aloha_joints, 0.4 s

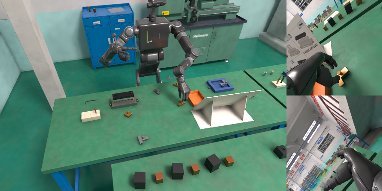R joints 28 48 2 119 -131 36 -78, 522 -282 476, 56 82 14, 81 -57 11, 96, tips 15 -12 123, 21 106 124, 4 106 125, -13 107 122, -28 104 102. L joints 63 14 -66 67 27 -75 62, 628 83 70, 0 0 -100, -98 -22 0, 28, tips 14 -26 124, 24 -68 125, 6 -69 125, -10 -40 66, -22 -39 59. Torso joints 368. Base. Camera 1675 -439 1081, -74 15 -65, 21 98 -2
[1.091, 0.241, -1.149, 1.169, 0.464, -1.311, 1.083, 0.29, 0.014, -0.026, 0.124, 0.024, -0.068, 0.125, 0.006, -0.069, 0.125, -0.010, -0.040, 0.066, -0.022, -0.039, 0.059, 0.484, 0.846, 0.035, 2.074, -2.287, 0.632, -1.358, 1.00, 0.015, -0.012, 0.123, 0.021, 0.106, 0.124, 0.004, 0.106, 0.125, -0.013, 0.107, 0.122, -0.028, 0.104, 0.102, 0.368, 0.000, 0.000, 0.000]

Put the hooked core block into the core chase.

[1.054, 0.229, -1.158, 1.129, 0.434, -1.257, 1.093, 0.19, 0.015, -0.030, 0.124, 0.024, -0.062, 0.125, 0.006, -0.063, 0.125, -0.010, -0.040, 0.066, -0.021, -0.039, 0.059, 0.484, 0.846, 0.035, 2.074, -2.287, 0.632, -1.358, 1.00, 0.015, -0.012, 0.123, 0.021, 0.106, 0.124, 0.004, 0.106, 0.125, -0.013, 0.107, 0.122, -0.028, 0.104, 0.102, 0.368, 0.000, 0.000, 0.000]
